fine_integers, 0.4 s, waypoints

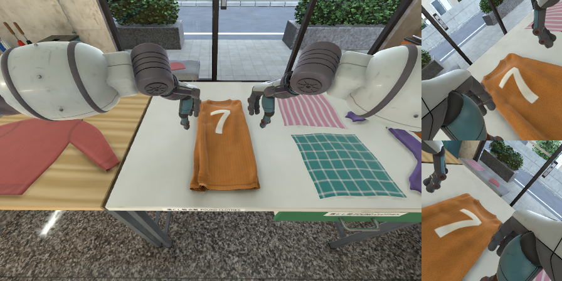R 705 -172 893, 1 0 -100, 96 28 1, 51, tips 21 22 153, 30 94 154, 6 94 154. L 701 76 888, 0 0 -100, -96 28 0, 52, tips 21 -22 153, 30 -94 155, 6 -94 154. Base. Head 0 48. Camera 244 0 1274, 67 0 -74, 0 -100 0
70459,-17248,89288,18849,25089,131,5126,2125,2237,15325,3004,9377,15434,595,9428,15437,70076,7558,88831,-18783,25154,33,5171,2131,-2204,15311,3006,-9406,15485,564,-9424,15435,0,0,0,26,8383

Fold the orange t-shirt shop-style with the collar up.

69271,-13135,86696,18828,25096,124,5490,2128,2059,15325,3001,9575,15433,597,9623,15433,68926,3845,86256,-18785,25146,32,5510,2136,-2064,15311,3005,-9528,15485,566,-9537,15432,20,44,9,158,8360
